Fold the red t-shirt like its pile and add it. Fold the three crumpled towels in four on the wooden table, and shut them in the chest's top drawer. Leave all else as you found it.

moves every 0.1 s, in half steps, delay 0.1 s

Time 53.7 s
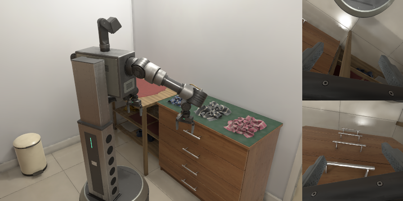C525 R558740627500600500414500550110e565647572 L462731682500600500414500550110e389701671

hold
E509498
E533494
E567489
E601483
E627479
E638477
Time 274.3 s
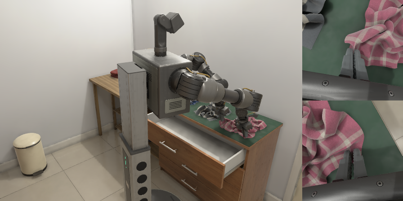C525 R654725584529595510532500405007e624632523 L624716622525595518559500420002e575612647

hold
hold
hold
R501506498
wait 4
R501508498
hold
hold
R501506498
hold
R501508498
hold
R501506498
hold
hold
R501508498
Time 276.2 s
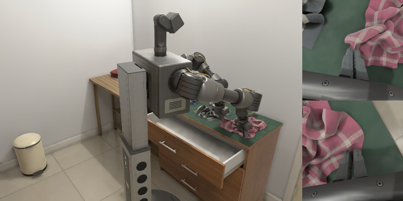C525 R654725584529595509532500405007e624632523 L623716622525595518559500420002e575612647

hold
hold
R501506498
hold
hold
R501508498
hold
hold
R501506498
hold
hold
R501508498
hold
hold
R501506498
hold
hold
R501508498
hold
hold
R501506498
hold
hold
R501508498
hold
hold
R501506498
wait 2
R501508498
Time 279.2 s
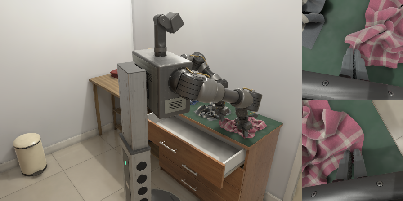C525 R654725584529595509532500405007e624632523 L623716622525595518559500420002e575612647

hold
hold
R501506498
hold
hold
R501508498
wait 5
R502502501
hold
R502502501500500500495
hold
R500500500
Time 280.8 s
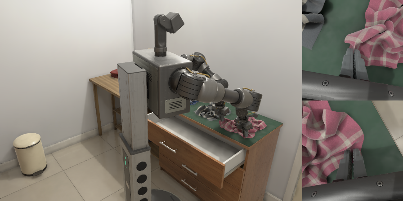C525 R654725584529595509532499405006e624632523 L624716622525595518559500420002e575612647

hold
hold
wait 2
R500500500500500500510
hold
hold
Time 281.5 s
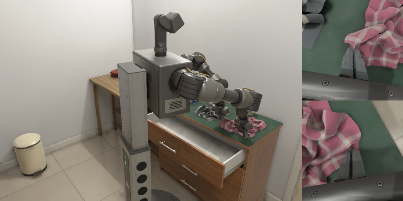C525 R654725584529595509532499405006e624632523 L624716622525595518559500420002e575612647

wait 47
R500500500500500500494
R500500500500500500494
R500500500500500500494
hold
R500500500500500500495
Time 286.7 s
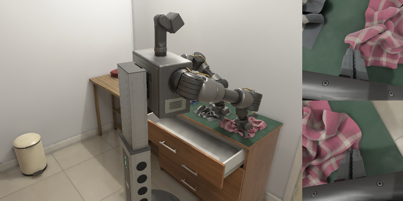C525 R654725584529595509532499405003e624632523 L624716622525595518559500420002e575612647

hold
hold
hold
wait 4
R494484493500498500500 L504488506500504500500
R487464484500496500500 L506474511500508500500
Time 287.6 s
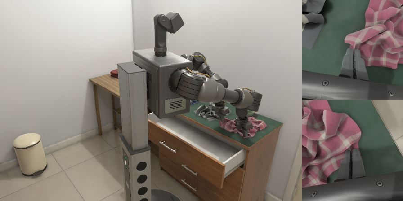C525 R654725584529595509532499405003e624632523 L624716622525595518559500419002e575612647

R485440478500496500500 L511458516500514500500
R484424478500494500500 L511450516500518500500
R483414479500492500500 L513440516500518500500
R485414485500492500500 L509438515500518500500
R490414489500494500500e518442484 L505434513500516500500
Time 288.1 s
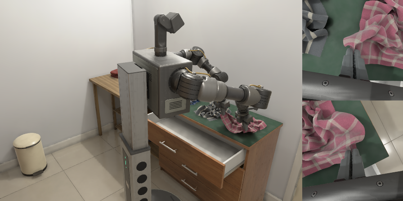C525 R650707579529595511538500407003e629623514 L627704626527595515548500412002e574604652

R492414492500496500500e517424492 L502432510500514500500
R495412496e514410497 L500426509
R494412498e508402506 L496422509500504500500
R496412500e503398508 L493414512e493466512
R496414500e498396506 L490412513e480432515
